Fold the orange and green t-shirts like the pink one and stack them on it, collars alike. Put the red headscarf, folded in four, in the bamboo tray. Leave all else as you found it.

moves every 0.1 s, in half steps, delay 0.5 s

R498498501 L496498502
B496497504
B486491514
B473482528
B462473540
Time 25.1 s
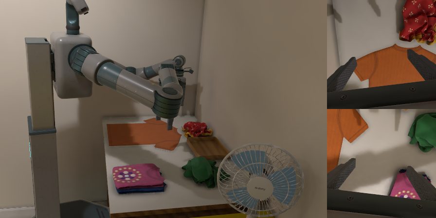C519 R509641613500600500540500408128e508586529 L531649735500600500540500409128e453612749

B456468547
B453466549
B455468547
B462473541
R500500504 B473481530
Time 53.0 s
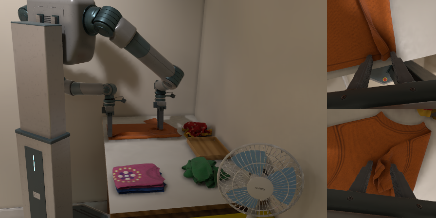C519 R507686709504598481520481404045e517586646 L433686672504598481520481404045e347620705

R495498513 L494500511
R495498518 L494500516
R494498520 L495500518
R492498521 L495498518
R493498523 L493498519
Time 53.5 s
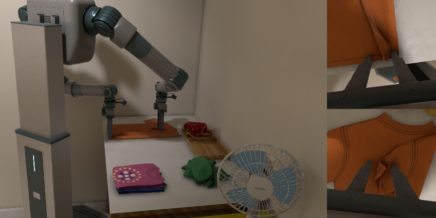C519 R506686710500600500521500402050e522586633 L433686673500600500521500402050e352620702

R491496524 L492498521
R492496526 L493498523
R491496528 L492498526
R494496529 L492498526
R492498530 L492498526
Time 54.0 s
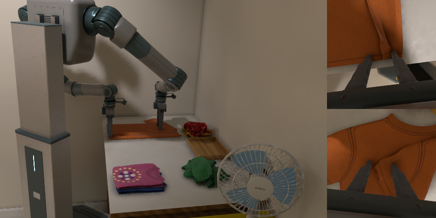C519 R505687715500600500521500402050e520587637 L432686677500600500521500402050e352620704

R491498528 L494498525
R492496526 L494498525500500500497
R492492526 L494494525500500500497
R492486526500500500497 L492488526
R493478527 L492480526
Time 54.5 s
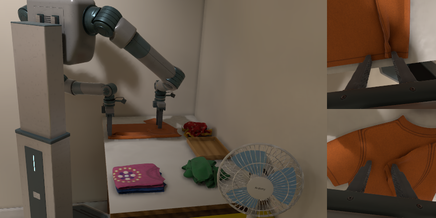C519 R504686721500600500521500402050e517587643 L431686683500600500521500402050e350619707

R493472527 L492472526
R493466527 L493466527
R492464526 L491466528500500500497
R493472519 L493474519
R494486507500500500497 Le500492515
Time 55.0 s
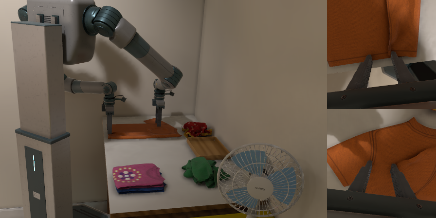C519 R503685726500600500521500402047e515587647 L430685688500600500521500402047e348618710

R498494501500500500497
hold
hold
R497498499
hold
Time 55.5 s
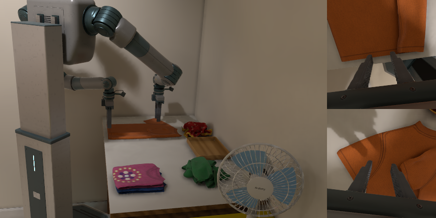C519 R502679732500600500521500402046e515585652 L429679693500600500521500402044e346616714

hold
Le498506490
Le494516472
Le491524451
Le491528441
Le493522451
hold
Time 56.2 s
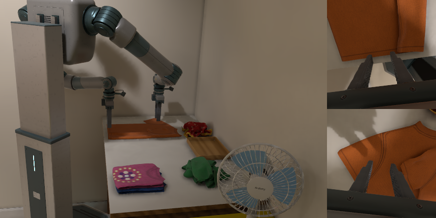C519 R502679732500600500521500402044e515585652 L429679693500600500521500402044e347615715

hold
hold
R493500523 L492500526500500500497
R486500546500500500497 L486502552500500500495
R480502562 L482504572
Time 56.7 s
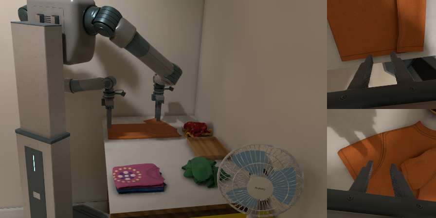C519 R502679732500600500521500402044e515585652 L429679693500600500521500402044e345620705

R481502564501500497500 L481506574
R483504558 L483504569
R485504555501500497495 L484506562502500499495
R487504548 L487506554
R487506543 L487506550
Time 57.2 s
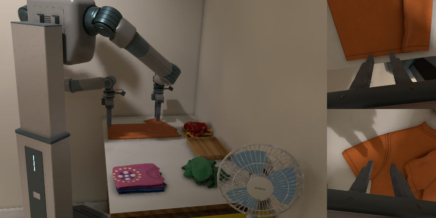C519 R501679737499600500521500402041e513585656 L428679698500600500521500402039e344620707

R488506536 L489508543
R490506531502500499496 L490508535500500500495
R492508521 L493508523
R495508513 L494508516
R496510506 L497510508
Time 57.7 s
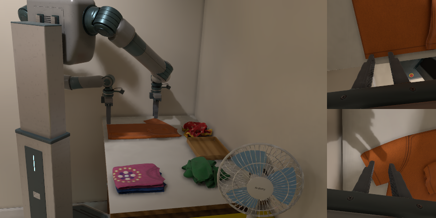C519 R497681750500600499521499402036e502584671 L424681714500600500521500402034e339616715

R498510501 L499512503
R499512498 L500512500
R498512496 L499514498
R498514496 L499514498
R499514498 L499516498
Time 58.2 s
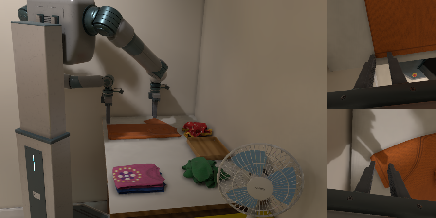C519 R496683755500600500521500402032e497583676 L423683719500600500521500402029e338615717

R497516499 L499516498
R499516498 L497516499
L497512499
hold
L499504498
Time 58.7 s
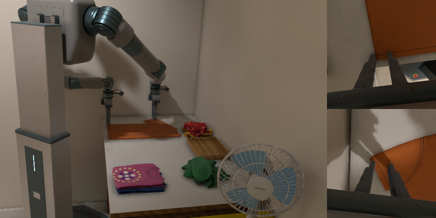C519 R496687755500600500521500402032e494584677 L423687720500600500521500402029e338616716

hold
hold
R499504494 L498504496
R499504494500500500497 L499504494500500500497
R500504491
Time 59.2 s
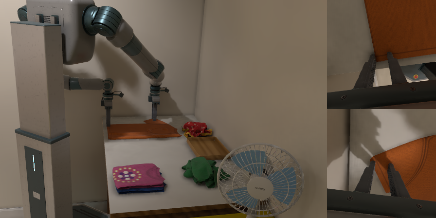C519 R496688755500600500521500402032e492585678 L423689720500600500521500402029e338616716

R501504488500500500494 L500504491502500499496
R501504488
R501504488499500498497 L500504491502500499496
R501504488 L500504491
R501504488500500500494 L499504492500500500496
R501504488498500501500 L500504491
R501504488498500501496 L499504492500500500496
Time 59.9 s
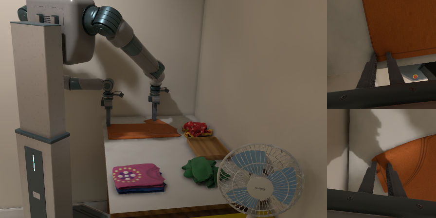C519 R496688755500600501521501402024e493585677 L423689719500600500521500402022e338616715

R501502488 L500504491
R501502488 L499504492
hold
hold
hold
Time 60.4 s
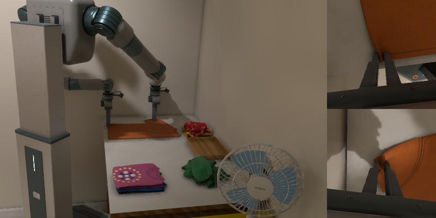C519 R496688754500600501521501402012e494585676 L423689718501600500521500402011e338616715

R499504494500500500497 L498504496500500500497
hold
hold
L499504498
R500502496499500498495 L499504498500500500495
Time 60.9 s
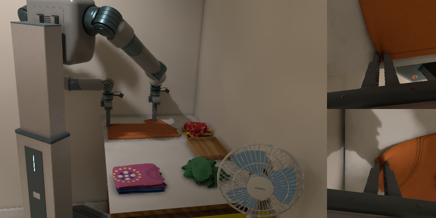C519 R496688753500600500521500402012e495585675 L423689717501600500521500402011e338617714

hold
hold
hold
hold
hold
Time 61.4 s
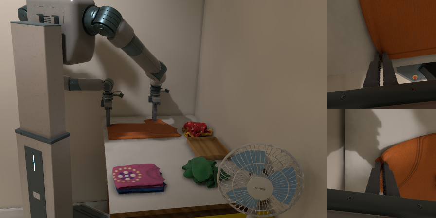C519 R496688753500600501521501402003e496586674 L424688717501600500521500402004e338617714

R501492493 L499500498
R501480488 L499498498501500502500
R502466486501500502500 L498494496
R501458484e530496475 L499490494
R503452479 L501486493502500499500
R502452475 L500484491
R504450470502500499500 L500484491503500501500
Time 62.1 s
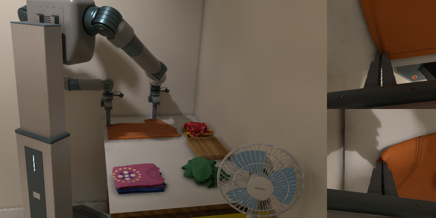C519 R496688752501600500521500402003e497585673 L423688717500600500521500402004e338617714

R504450465 L500486491503500501500
R506450460503500501500 L501486488
R507454453 L500486487503500501500
R508458446 L501486484
R508462441501500502500 L501488484503500501500
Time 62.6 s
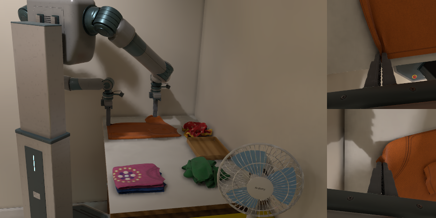C519 R497678748500600502521501402003e506584666 L424686716500600501521501402004e339617714

R511466438 L501490482
R512472435503500501500 L501490482503500501500
R513482432 L502492481
R512490431 L502494481503500501500
R512498431501500502500 L502496479
